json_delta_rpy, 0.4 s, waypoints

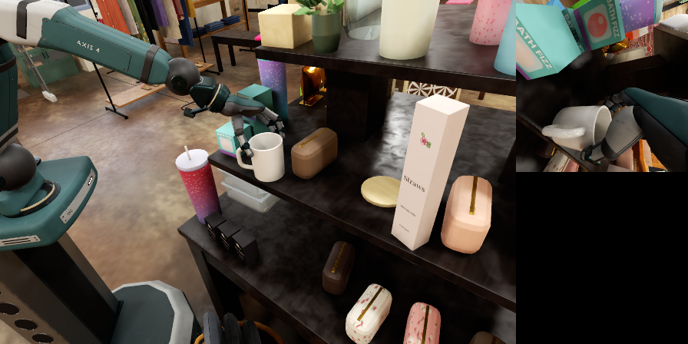R 679 -2 88, 32 -43 -85, 81 59 0, 75, tips 15 3 124, 22 94 125, 4 94 125. Camera 687 -625 474, -4 80 -60, 99 -5 -13

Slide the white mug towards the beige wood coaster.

{"arm": {"position": {"x": 1.0, "y": -2.0, "z": -0.3}, "rotation": {"roll": -3.4, "pitch": -2.3, "yaw": 3.0}, "grip": 0.63, "thumb": {"thumb_x": -0.8, "thumb_y": 8.2, "thumb_z": 0.2}, "index": {"index_x": -0.4, "index_y": -5.4, "index_z": 0.7}, "middle": {"middle_x": 0.2, "middle_y": -2.4, "middle_z": -0.1}}}
